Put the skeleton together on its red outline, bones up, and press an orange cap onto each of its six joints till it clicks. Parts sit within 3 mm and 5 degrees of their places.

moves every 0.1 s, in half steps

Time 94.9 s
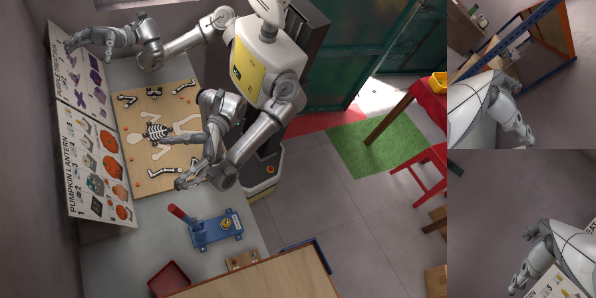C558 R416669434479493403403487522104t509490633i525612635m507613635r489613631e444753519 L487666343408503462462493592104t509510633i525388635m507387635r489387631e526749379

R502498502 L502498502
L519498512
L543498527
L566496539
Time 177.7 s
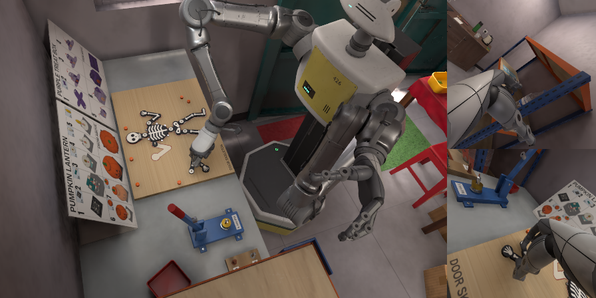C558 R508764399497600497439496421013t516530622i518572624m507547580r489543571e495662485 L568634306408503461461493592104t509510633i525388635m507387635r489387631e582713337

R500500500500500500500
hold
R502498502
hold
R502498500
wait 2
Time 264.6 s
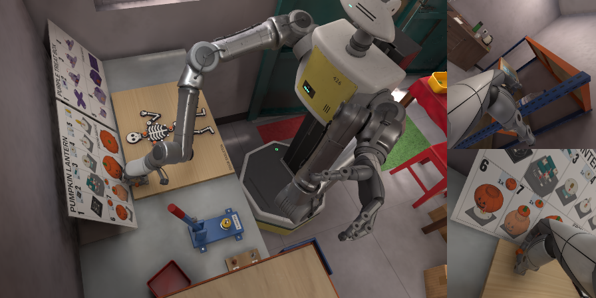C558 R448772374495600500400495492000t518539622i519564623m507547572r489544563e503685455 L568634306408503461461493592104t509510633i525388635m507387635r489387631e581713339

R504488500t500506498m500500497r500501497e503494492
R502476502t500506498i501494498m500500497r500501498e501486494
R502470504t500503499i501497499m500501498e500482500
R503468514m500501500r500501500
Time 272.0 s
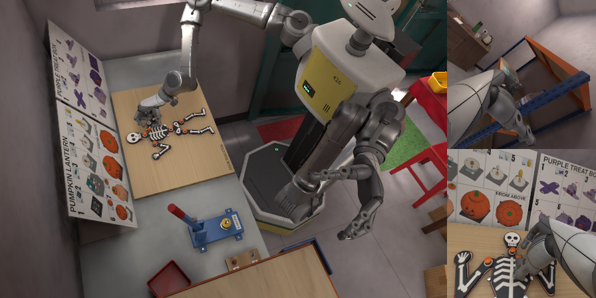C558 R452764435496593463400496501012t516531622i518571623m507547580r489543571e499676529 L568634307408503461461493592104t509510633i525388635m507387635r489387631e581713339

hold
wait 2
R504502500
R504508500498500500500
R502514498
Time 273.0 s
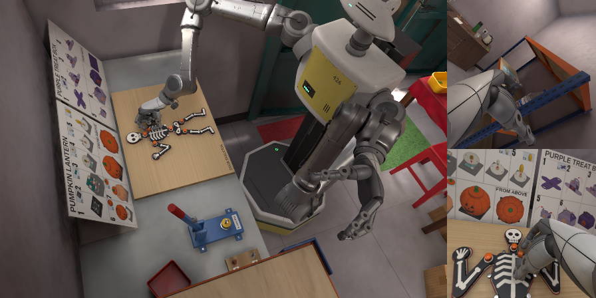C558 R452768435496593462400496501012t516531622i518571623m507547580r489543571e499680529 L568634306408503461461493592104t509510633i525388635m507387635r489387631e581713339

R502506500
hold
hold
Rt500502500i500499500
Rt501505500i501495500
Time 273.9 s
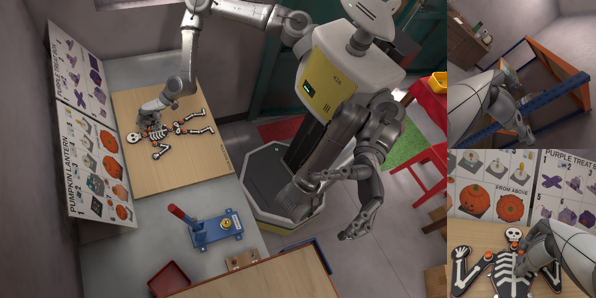C558 R452770435496593462400496501003t517536622i519565624m507547580r489543571e499681529 L568634306408503461461493592104t509510633i525388635m507387635r489387631e581713339

Ri500498500
Rt500501500i501498499
Rt500504499i501495497m500500498r500500498
Rt500506498i501492496m500500496r500500497
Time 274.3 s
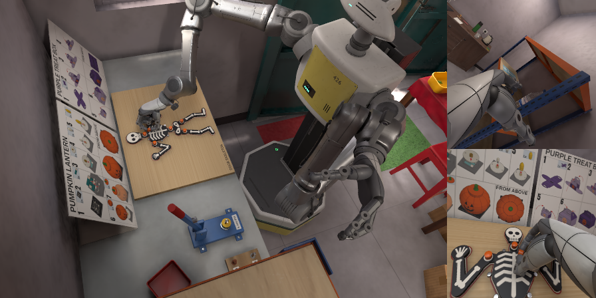C558 R452770435496593462400496501002t518538622i519564624m507547580r489543571e499681529 L568634306408503461461493592104t509510633i525388635m507387635r489387631e581713339

Rt500506498r500500497
Rt500507498i501493497m500500497r500500497
Rt500505499i501496499m500500497r500500497
Rt500503499i500498499m500500497r500500497
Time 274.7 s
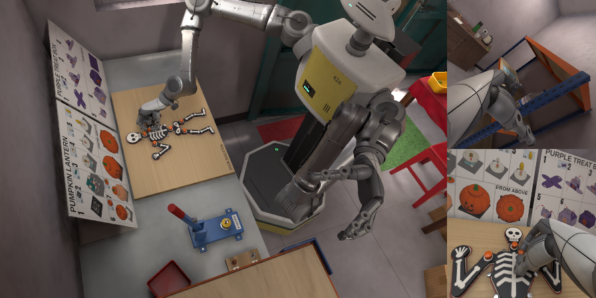C558 R452770435496593462400496501001t518538622i519563623m507547575r489543567e499681529 L568634306408503461461493592104t509510633i525388635m507387635r489387631e581713339

Rt500503499m500500497r500501497
Ri500497499m500501498
R502494500r500502499
R502488500
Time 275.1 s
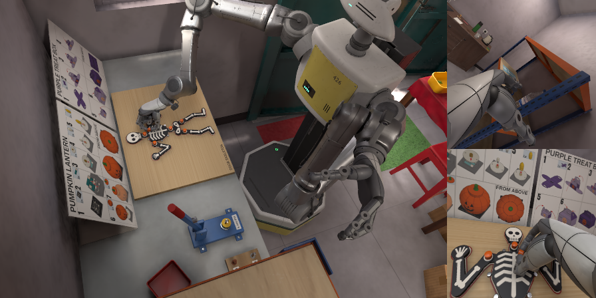C558 R452769435496593462400496501002t518538622i519564624m507548572r489545564e499681529 L568634306408503461461493592104t509510633i525388635m507387635r489387631e581713339

R502480500
R502476500
R500480500506500501500e495478487
R494486501512500499500
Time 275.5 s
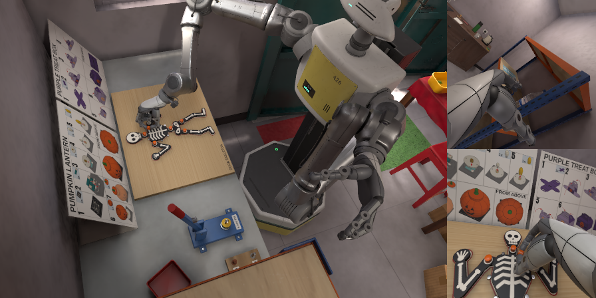C558 R452766435496593463400496501002t518538622i519564624m507548572r489546564e499678529 L568634307408503461461493592104t509510633i525388635m507387635r489387631e581713339

R485490504524502499500
R479490508536502500500
R475492507546502501500t500503499i501495498
R471494509552502499500t500504499m500500499r500500499
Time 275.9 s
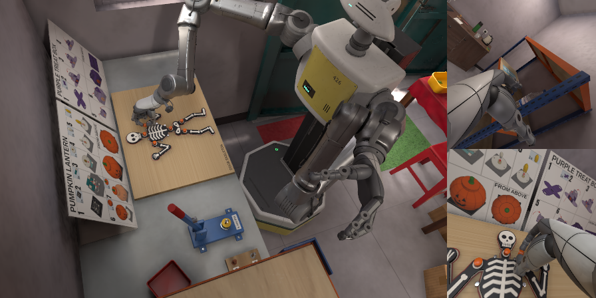C558 R447765437496599486400496501002t518538622i519564624m507548572r489546564e496671519 L568634307408503461461493592104t509510633i525388635m507387635r489387631e581713339

R469496511556502500500t500505499i501494498m500500498r500500498e485468394
R468496513556502500500t500506498i501494497m500501497
R469498511556502500500t500507498i501493497r500501498
R468502513556504500500t500507498
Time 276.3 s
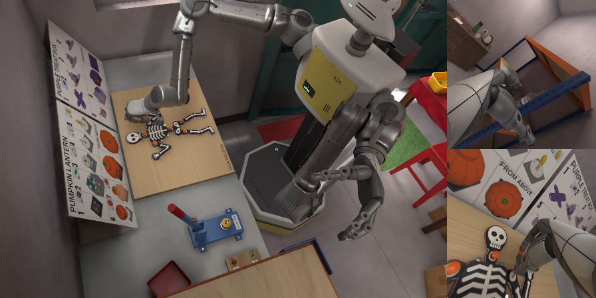C558 R441765441496598520400496501002t518538622i519563624m507548569r489546562e494666499 L568634306408503461461493592104t509510633i525388635m507387635r489387631e581713339

R466504513556504500500t500508498i501493497m500500499
R468506513556502500500t500507498
R473508509550500501500t500507498
R477510510544500501500t500507498r500500499e510562429
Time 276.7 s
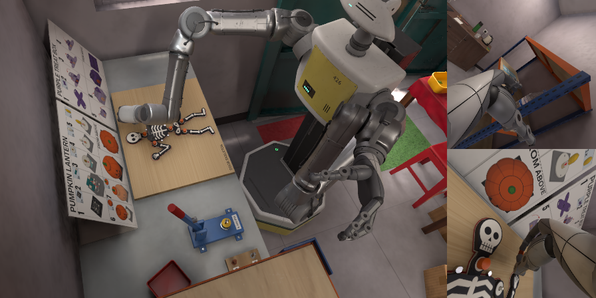C558 R433766446498580560400496501001t518538622i519563624m507549568r489547561e495672480 L568634306408503461461493592104t509510633i525388635m507387635r489387631e581713339

R483508508534502502500t500507498e510562447
R489508507522502500500t500507498
R496504504512500501500t500507497
R500498504506500501500t500507497
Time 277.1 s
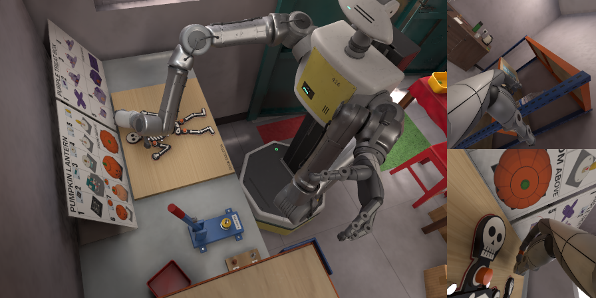C558 R430767447499569573400496502001t518538622i519563624m507549568r489547560e497680472 L568634306408503461461493592104t509510633i525388635m507387635r489387631e580712339

R502498502504498500500t500507498
Rt500507498
Rt500507498
Rt500507498
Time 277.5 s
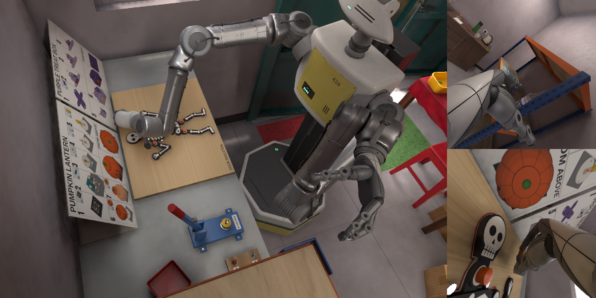C558 R430767447498567574400496501001t518538622i519563624m507549568r489547560e497680472 L568634306408503461461493592104t509510633i525388635m507387635r489387631e580713339

Rt500507498
Rt500507498
Rt500507497
R502498502t500507497
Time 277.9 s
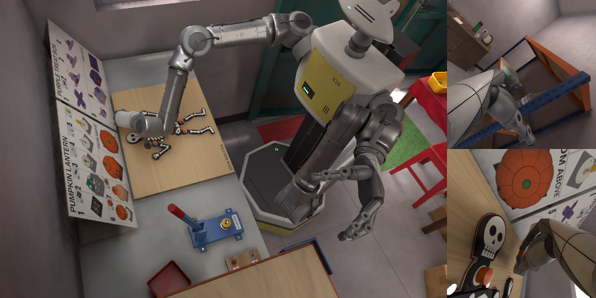C558 R430767447498567574400496501001t518538622i519563624m507549568r489547560e497680472 L568634306408503461461493592104t509510633i525388635m507387635r489387631e580713339

Rt500507497
Rt499507498
Rt499507498
R502498502t499507498
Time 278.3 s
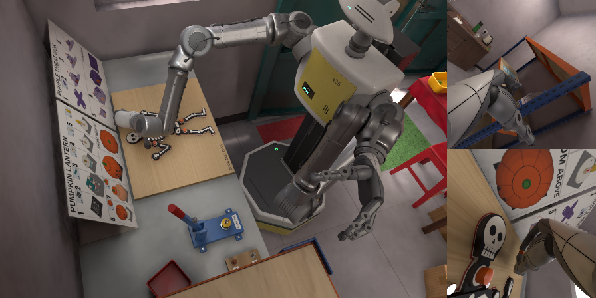C558 R430767447498567574400496501001t518538622i519563624m507549568r489547560e497681472 L568634306408503461461493592104t509510633i525388635m507387635r489387631e580713339

Rt499507498
Rt499507498
R504498502t499507498
Rt499507498
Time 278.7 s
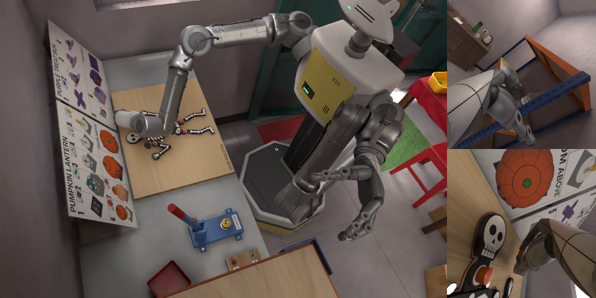C558 R430767448498567574400496501001t518538622i519563624m507549568r489547560e497681472 L568634306408503461461493592104t509510633i525388635m507387635r489387631e580713339

R502502502t499507497
R502508502t499507497
R502512502500500502500t499507497
R502512502t499507498
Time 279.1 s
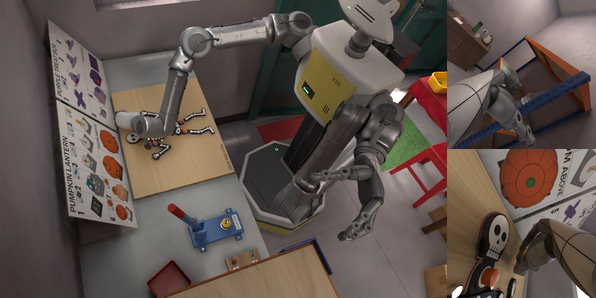C558 R430769448497567574400495501001t518538622i519563624m507549568r489547560e497682472 L568634306408503461461493592104t509510633i525388635m507387635r489387631e580713339

R502510502t499507498
R502506502t499507498
Rt499507498
Rt499507498
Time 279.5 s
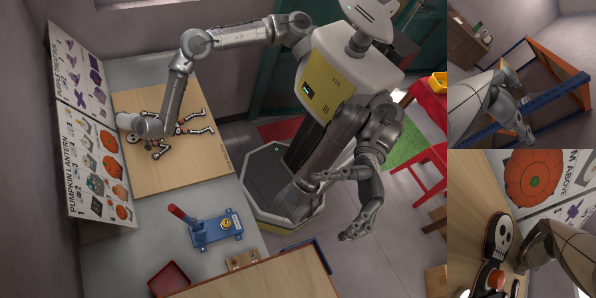C558 R430771448497567574400495501001t518538622i519563624m507549568r489547560e497684471 L568634306408503461461493592104t509510633i525388635m507387635r489387631e580713339

Rt499506498i501494498
Rt499506498
Rt499506498
Rt500503499i501497498
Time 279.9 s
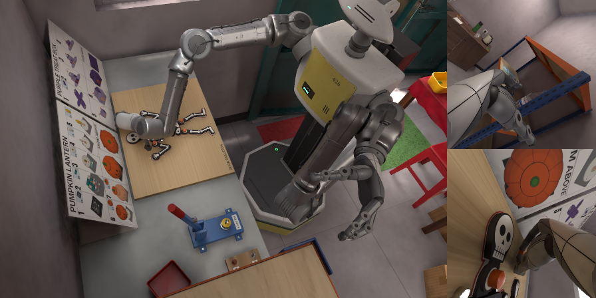C558 R430771448497567574400495501001t518538622i519563624m507549568r489547560e497683471 L568634306408503461461493592104t509510633i525388635m507387635r489387631e580713339

Rt500500501i500500499
Rt500499500
Ri500501500
Rt500499499
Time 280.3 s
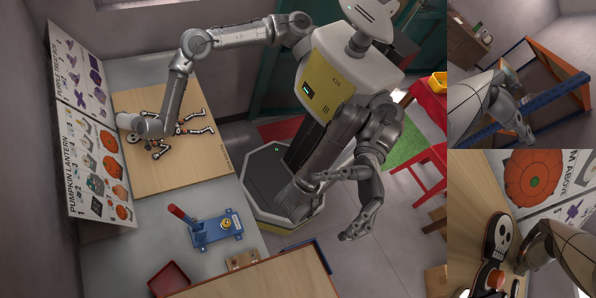C558 R430771448497567574400495501003t517537622i519565624m507549568r489547560e497683471 L568634306408503461461493592104t509510633i525388635m507387635r489387631e580713339

Rt500499500i500501500
Rt499495500i499505500m500500501r500500501
Rt499492500i499508500m500499506r500498505
Rm500498508r500497507
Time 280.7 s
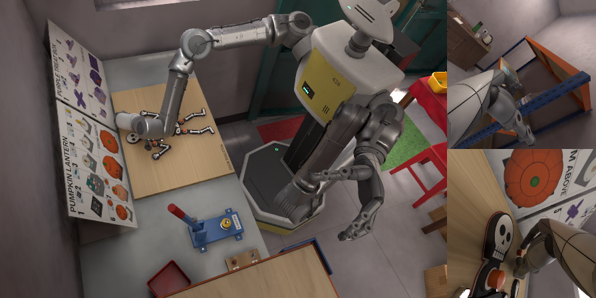C558 R430771448497567574400495501012t516531622i518571624m507548571r489545563e497683471 L568634306408503461461493592104t509510633i525388635m507387635r489387631e580713339

Rm500498508r500497507
Rm500500506r500499506
Rr500500504
Rm500501503
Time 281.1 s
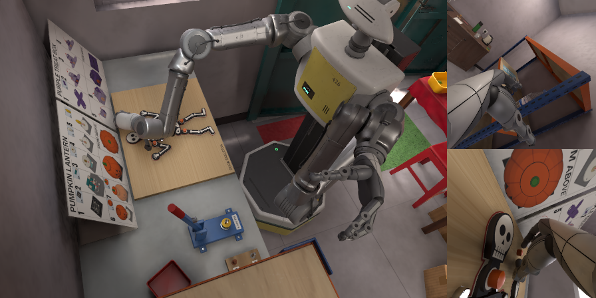C558 R430771448497567574400495501015t516529622i518573624m507547579r489543570e497683471 L568634306408503461461493592104t509510633i525388635m507387635r489387631e580713339

Rr500500501
Rr500500501
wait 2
R502492500
R502484500
R502474502
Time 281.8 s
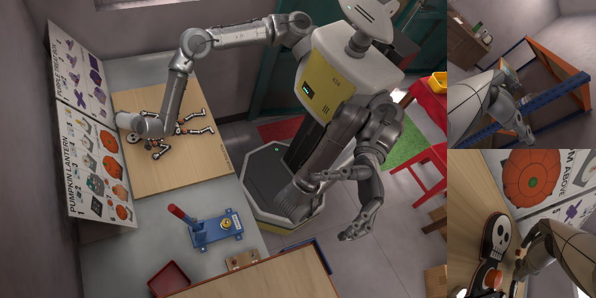C558 R429769448497567574400495501015t516529622i518573624m507547580r489543571e497683472 L568634306408503461461493592104t509510633i525388635m507387635r489387631e580713339

R502472502t500501500i500498499
R504476502494500499500t500502500i500497499
R504482502486498499500t500505499i500495498m500500498r500500498
R502486504476496499500t500499500i500501500m499500500r499500500
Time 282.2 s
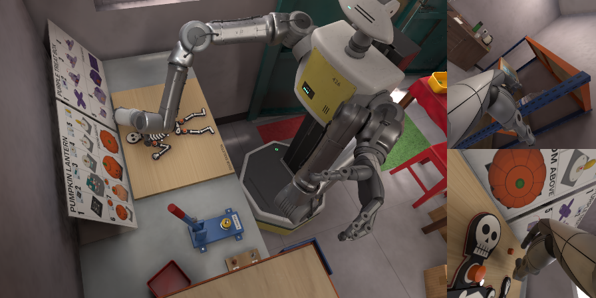C558 R430765448497570571400496500012t516531622i518571623m507547580r489543571e496678476 L568634306408503461461493592104t509510633i525388635m507387635r489387631e580713339

R501488506464496500500t500502500i500498500m500500499r500500499e490470559
R501488508454494501500t500499501i500501501m500500501r500500501e491464582
R501488508448492501500
R503492506444492498500
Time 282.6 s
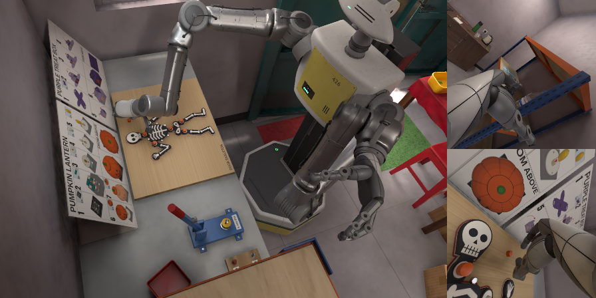C558 R429764448494588546400495497012t516531622i518571623m507547580r489543571e494670493 L568634306408503461461493592104t509510633i525388635m507387635r489387631e580713339

R503494508444492496500
R501494508450492497500
R501496508456494497500
R502498504466496498500e508508553
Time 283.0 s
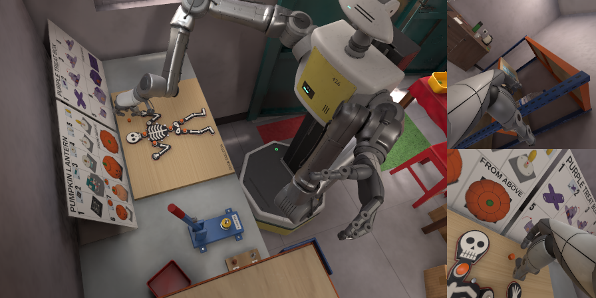C558 R430763448494599515400495493012t516531622i518571623m507547580r489543571e495670513 L568634307408503461461493592104t509510633i525388635m507387635r489387631e580713339

R502500502476498499500
R504500502486498499500
R502498502
hold
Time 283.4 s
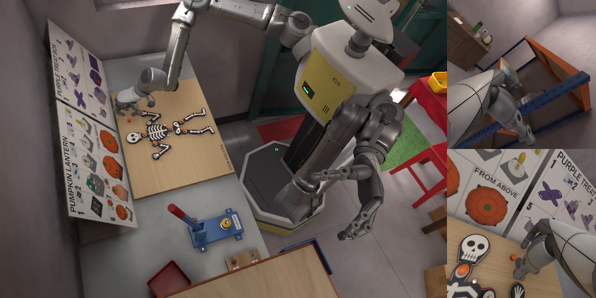C558 R430763448495600500400495492012t516531622i518571623m507547580r489543571e496670519 L568634306408503461461493592104t509510633i525388635m507387635r489387631e580713339

R502498498498500500500
hold
hold
hold
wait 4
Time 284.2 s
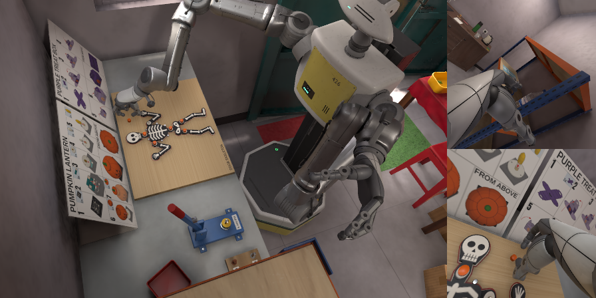C558 R429763447496600499400496492012t516531622i518571623m507547580r489543571e496671519 L568634307408503461461493592104t509510633i525388635m507387635r489387631e580713339

R502508498
R502518498
R502522498
R502522500
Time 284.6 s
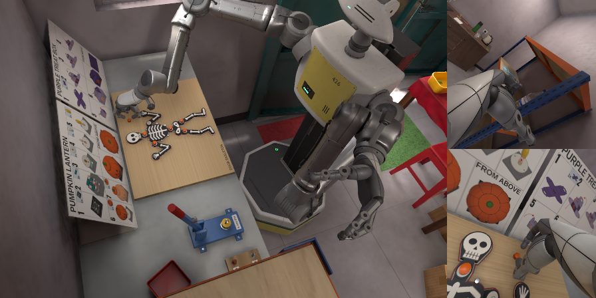C558 R429767447496600499400496492012t516531622i518571623m507547580r489543571e496673518 L568634306408503461461493592104t509510633i525388635m507387635r489387631e580713339

R502520500e496510485
R502518500e496512485
R504514500
R504512500
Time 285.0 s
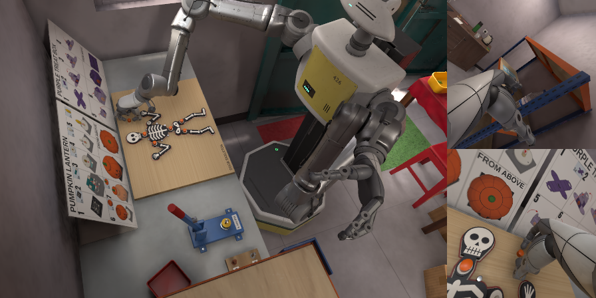C558 R430772447496600499400496492012t516531622i518571623m507547580r489543571e495675517 L568634307408503461461493592104t509510633i525388635m507387635r489387631e581713339

R502504500
hold
R502502500502500500500
Rt500501500i500499500
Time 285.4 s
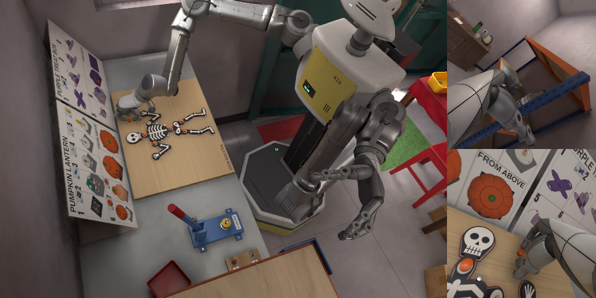C558 R430772447496600500400496492012t516531622i518571623m507547580r489543571e495676517 L568634307408503461461493592104t509510633i525388635m507387635r489387631e581713339

Rt500504500i500495500
hold
hold
R502502500t501504500i501495500
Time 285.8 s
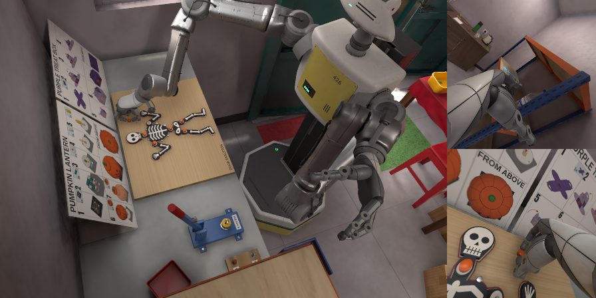C558 R429772447495600500400496492007t517534622i518568624m507547580r489543571e495676517 L568634306408503461461493592104t509510633i525388635m507387635r489387631e581713339

Rt501504500
Rt501504500i501495500
Rt500504500i500495500
Rt500501500i500497500
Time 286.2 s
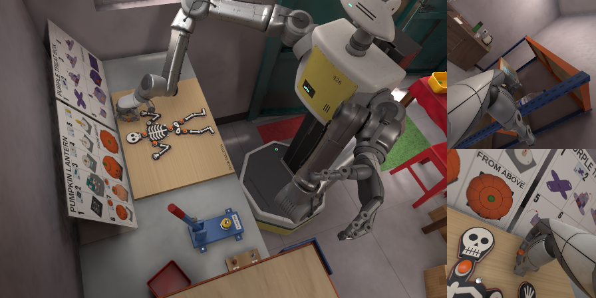C558 R429772447495600500400495493003t518537622i519566624m507547580r489543571e495676517 L568634307408503461461493592104t509510633i525388635m507387635r489387631e581713339

Rt500502499i500497498
Rt500504498i501494497m500500497r500500497
Rt500507498i501492496
Rt500506498m500500496r500500497
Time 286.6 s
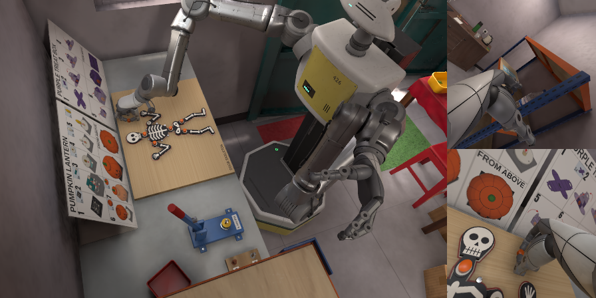C558 R429772447495600500400495492001t518538621i519564623m507547577r489543569e495676516 L568634306408503461461493592104t509510633i525388635m507387635r489387631e581713339

Rt500506498m500500497r500500497
Rt500506499i501493498m500500497r500500497
Rt500506499m500500497r500500497
Rt500506498m500500497r500501497
